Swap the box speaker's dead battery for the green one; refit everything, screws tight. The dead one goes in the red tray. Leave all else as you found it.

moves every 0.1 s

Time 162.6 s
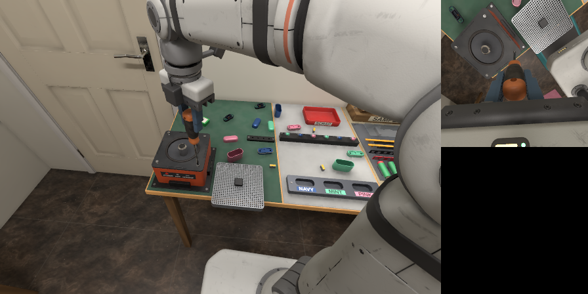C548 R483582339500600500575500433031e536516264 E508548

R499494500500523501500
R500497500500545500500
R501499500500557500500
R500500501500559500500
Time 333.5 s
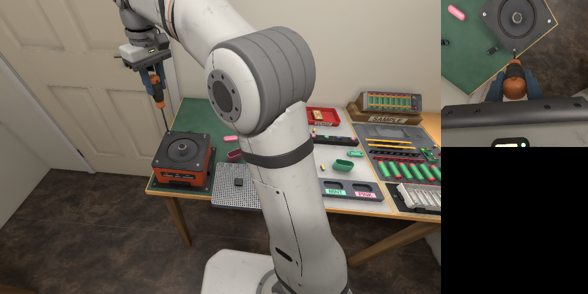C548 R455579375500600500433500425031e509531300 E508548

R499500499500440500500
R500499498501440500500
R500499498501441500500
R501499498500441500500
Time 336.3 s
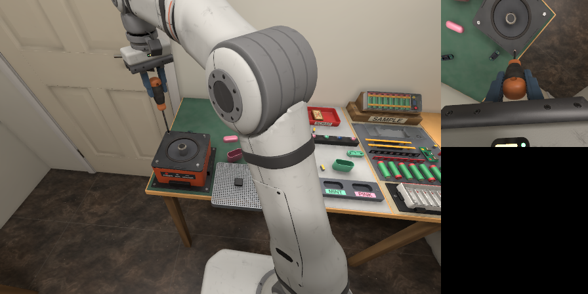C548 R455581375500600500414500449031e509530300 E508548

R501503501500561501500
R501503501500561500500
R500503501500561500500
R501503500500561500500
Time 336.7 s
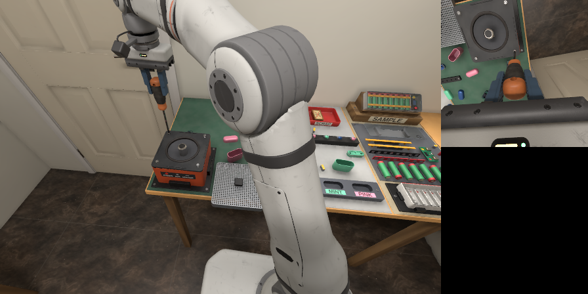C548 R456581375500600500405500532031e509530300 E508548

R501503500500561500500
R501503500500561500500
R500503500500557500500
R500503500501537500500
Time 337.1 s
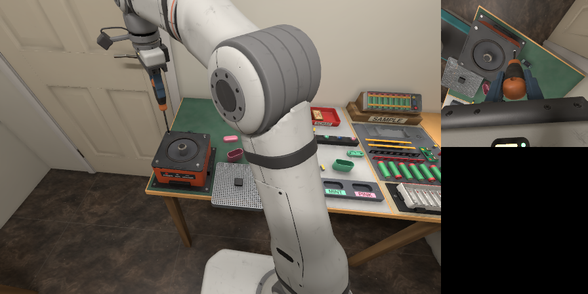C548 R456581375500600500457500591031e510530300 E508548

R500503500501515500500
hold
R500503501500501500500
hold
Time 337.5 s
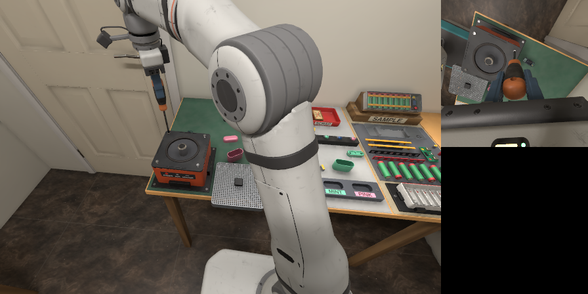C548 R456581375500600500463500593031e510530299 E508548

R500502501
R500498501
R500494501501497500500
R499494501501477500500
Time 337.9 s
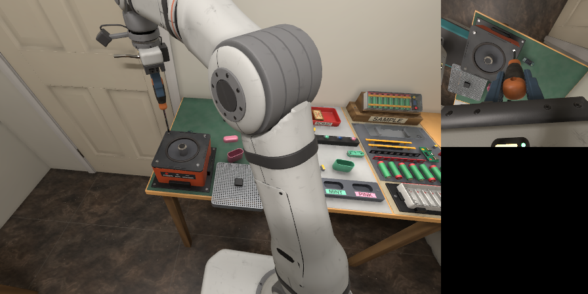C548 R456580375500600500458500591031e510530299 E508548

R499496500500455500500
R499499501500443500500
R499500501500440500500
R499500500500440500500
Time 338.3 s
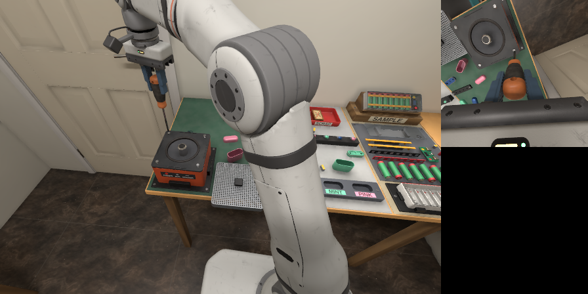C548 R456580375499600500410499543031e510530300 E508548

R498500500500440499500
R499500500500440499500
R499499500500440500500
R499499499500441500500
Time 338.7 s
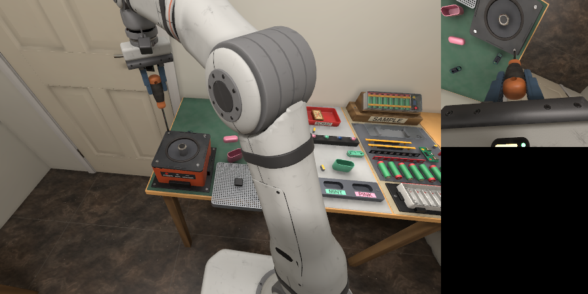C548 R455580375500600500409500460031e509531300 E508548

R499500499500441500500
R499500498500440500500
R499500499500440500500
R499499498500440500500
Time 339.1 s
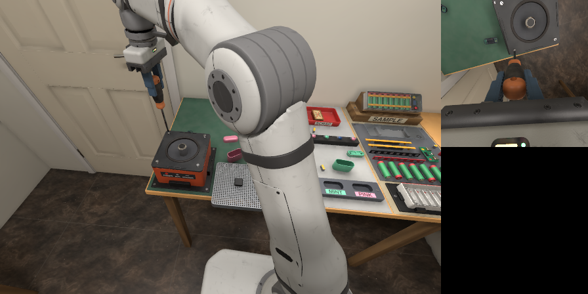C548 R455580375500600500480500402031e509531300 E508548

R500499498501440500500
R500499498501440500500
R501499498500440500500
R501500499500440500500
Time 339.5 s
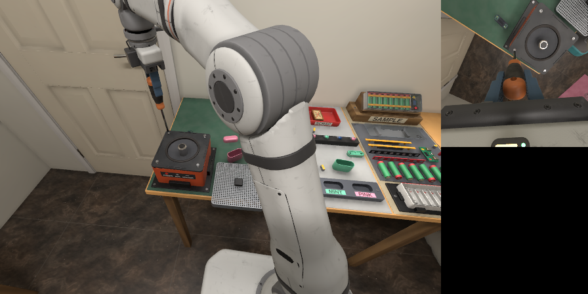C548 R455580374500600500553500415031e509530299 E508548

R501500499500441500500
R502499499500441500500
R501500499500440500500
R502500500501440500500
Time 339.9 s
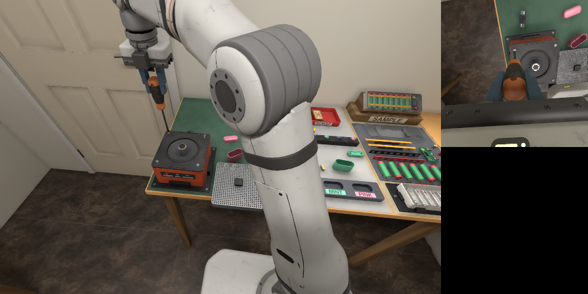C548 R455580374500600500599500484031e510530299 E508548

R501500500501444500500
R501503500500464500500
R500508500500489500500
R500507500500521500500
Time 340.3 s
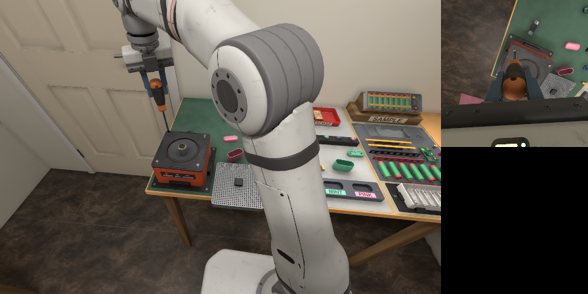C548 R456581374500600500595500532031e510529299 E508548

R499503500500546500500
R498503500499558500500
R498503500499560500500
R498503500500561500500
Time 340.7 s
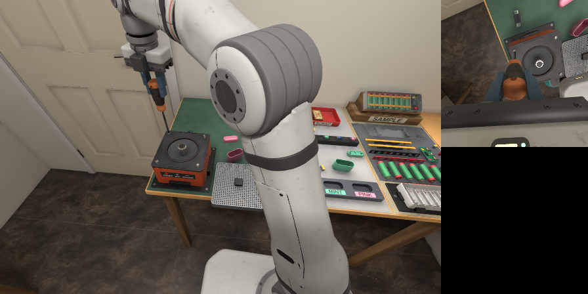C548 R455581374500600501589500455031e510530299 E508548

R498503501500561500500
R499503502499561501500
R499503502499561501500
R499503502500561501500
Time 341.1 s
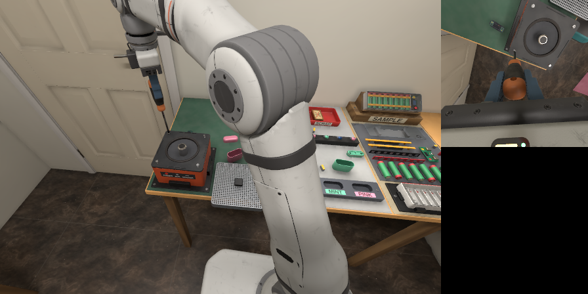C548 R455581374500600500524500403031e509530299 E508548

R499503501500561500500
R499503502500561501500
R500503502500561501500
R500503502500561501500
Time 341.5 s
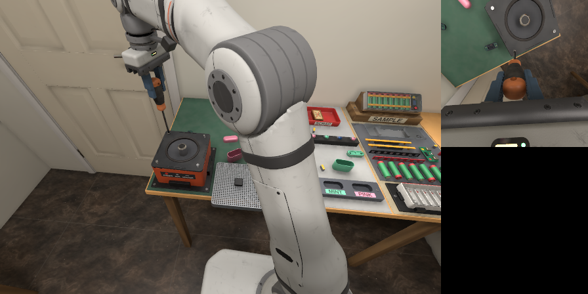C548 R455581375501600500442500418031e509530300 E508548

R500503502500561501500
R500503502500561501500
R500503501500560501500
R501503501501560501500
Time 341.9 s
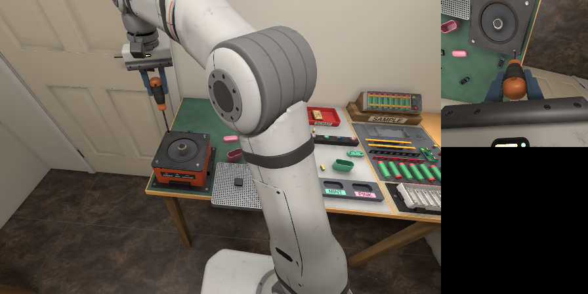C548 R456581375500600500401500490031e509531300 E508548

R501503501501561501500
R501503501500561500500
R500503501500561500500
R500503500501561500500
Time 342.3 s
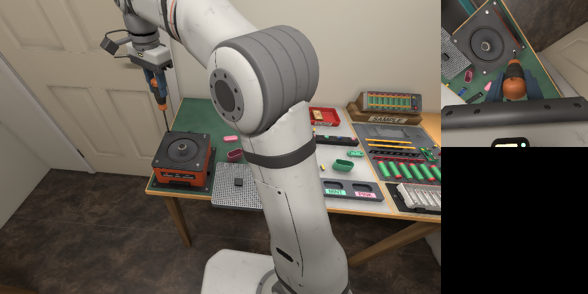C548 R456581375500600499420500560031e510530300 E508548

R501503499501557500500
R500503500501537500500
R500503501500516500500
hold
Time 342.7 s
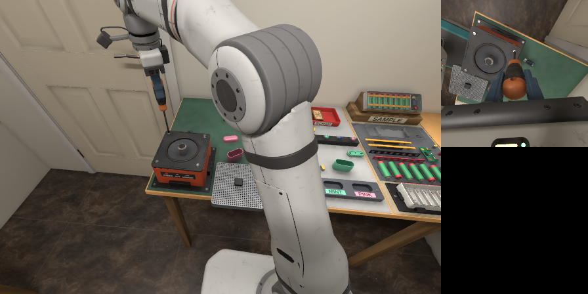C548 R456581375500600500462500593031e510530300 E508548

hold
R500498501
R500494501501497500500
R500493501501477500500
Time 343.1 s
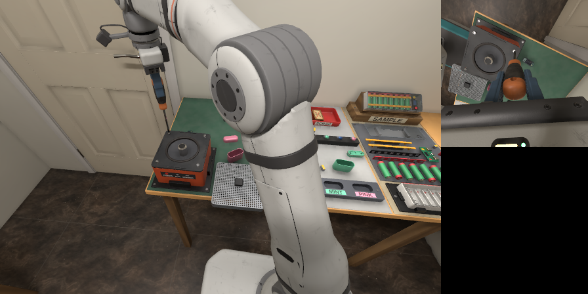C548 R456580375500600500459500591031e510530299 E508548

R500496500501454500500
R499500501500442500500
R498500501500441500500
R498499501500441499500
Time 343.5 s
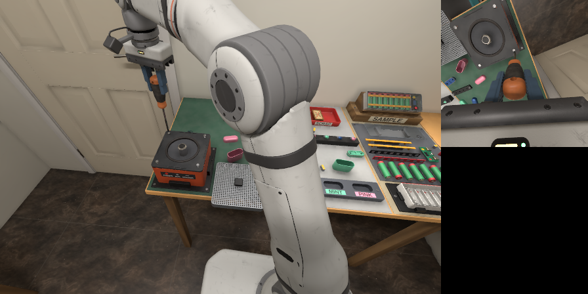C548 R456580375499600500410499543031e510530300 E508548

R498499500500440499500
R499500500500440500500
R499500499500440500500
R499500499500440500500
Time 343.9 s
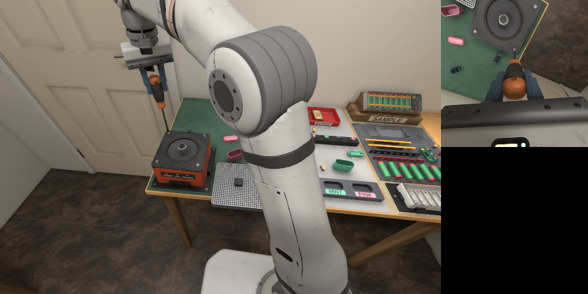C548 R455580375500600500408500460031e509530300 E508548

R498500499500440500500
R499499499500440500500
R500499498500440500500
R500499498501441500500
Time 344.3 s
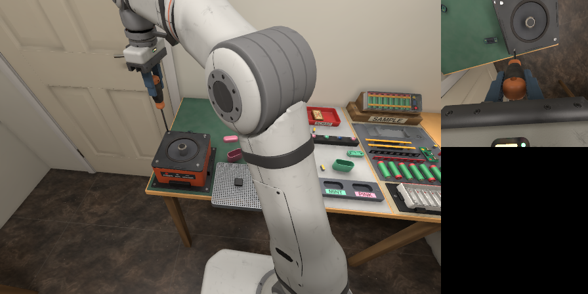C548 R455580375500600500481500402031e509530300 E508548

R500500498501441500500
R500500498500440500500
R500500499500440499500
R501500499500440500500
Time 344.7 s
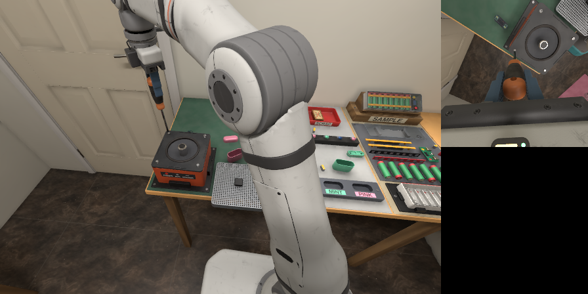C548 R455580374500600500561500421031e509530299 E508548

R501499499500440500500
R502499499501440500500
R502500499501440500500
R502499499500440500500
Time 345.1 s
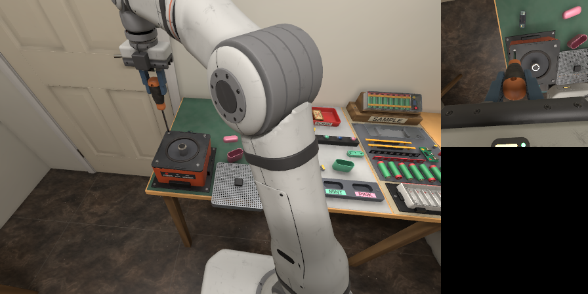C548 R456580374500600500599500484031e510530299 E508548

R501500500500444500500
R500504500500464500500
R500508500500490500500
R500506500500521500500
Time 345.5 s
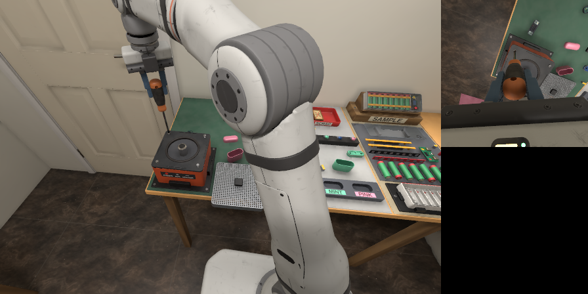C548 R456582374500600500595500532031e510530299 E508548

R499503500500545500500
R498503500499558500500
R498503500499561500500
R498503501499561500500
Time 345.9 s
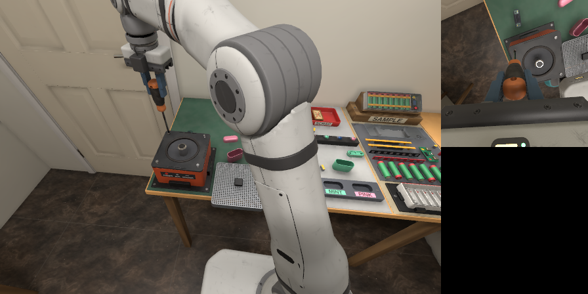C548 R455582374500600501589500455031e510530299 E508548

R499503501500561501500
R499503501500561501500
R499503501500561501500
R498503502499561501500
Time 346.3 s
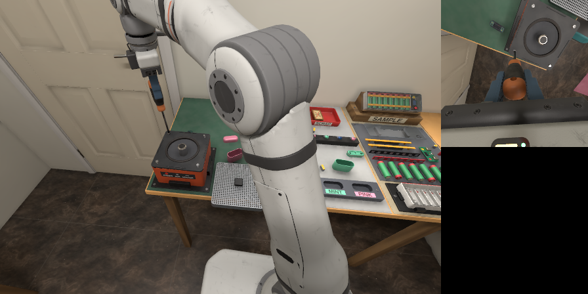C548 R455582374500600501524501403031e509530299 E508548

R499503502499560501500
R499503502500560501500
R500503502500561501500
R500503502500561501500
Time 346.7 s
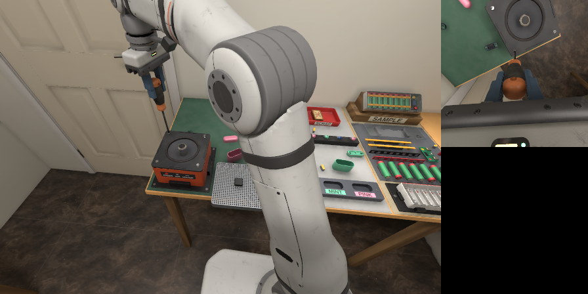C548 R455582375501600500443500418031e509530300 E508548

R500503502500561501500
R500503501500561501500
R500503501500561501500
R501503501500561501500
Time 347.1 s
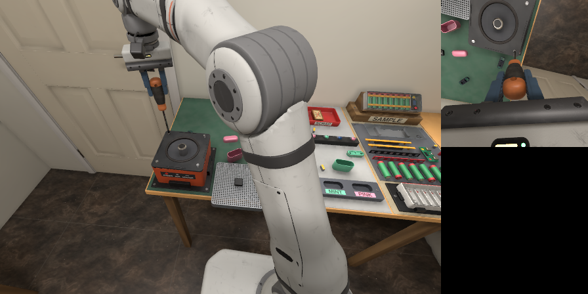C548 R456582375500600500401500490031e509530300 E508548

R501503501500561501500
R501503500501561500500
R500503500501561500500
R500503500500561500500
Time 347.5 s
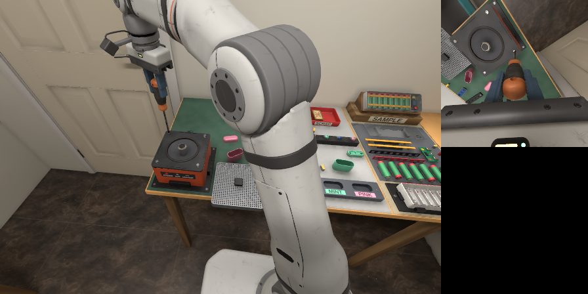C548 R456582375500600500427500569031e510530300 E508548

R501503500500557500500
R500503500500537500500
R500503500501515500500
hold
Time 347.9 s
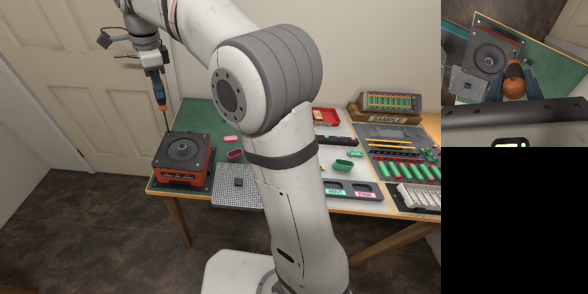C548 R456582375500600500462500593031e510530299 E508548

hold
R500498501500501500500
R500494501500497500500
R500493501501477500500
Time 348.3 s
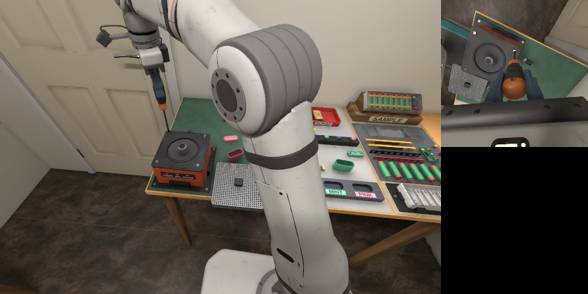C548 R456580375500600500458500591031e510530299 E508548

R499496501501455500500
R499499501500443500500
R499500501500440499500
R499500501500440500500
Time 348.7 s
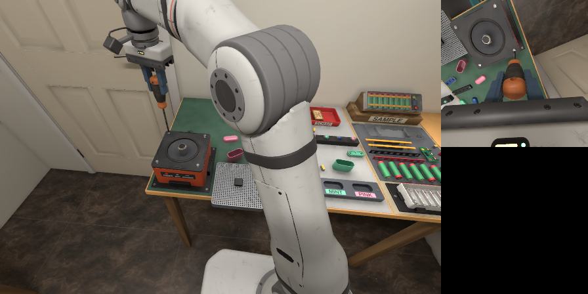C548 R456580375500600501406500533031e510530300 E508548

R498500500500440500500
R498500500500440500500
R499499499500440499500
R499499499500441499500
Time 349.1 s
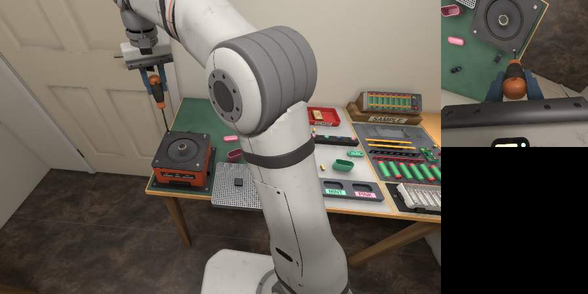C548 R455580375500600500413500450031e509530300 E508548

R499500500500441500500
R499500499500440500500
R499500498500440500500
R499499498500440500500
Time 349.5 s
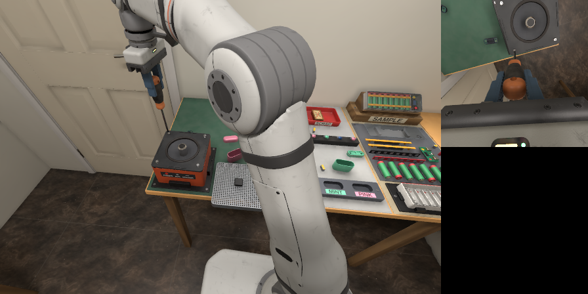C548 R455580375500600500480500402031e509531300 E508548

R500499498500440500500
R501499499501440500500
R501500498501440500500
R501500498500440500500
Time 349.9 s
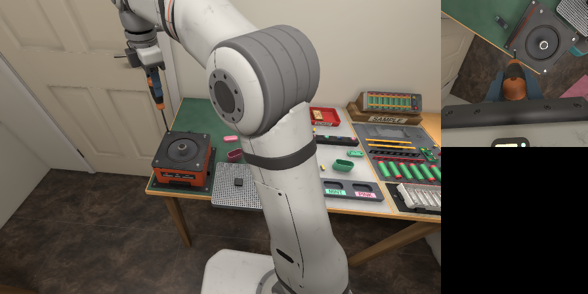C548 R455580374500600500562500421031e509530299 E508548

R501500499500440500500
R501499500500441500500
R502499499500441500500
R502499499500440500500
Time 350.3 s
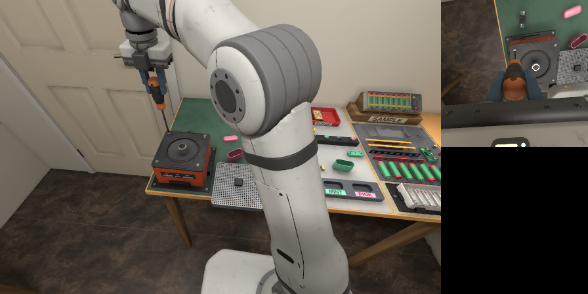C548 R455580374500600500599500484031e510530299 E508548

R501500500500444500500
R501504500500464500500
R500508500500489500500
R500507500500521500500
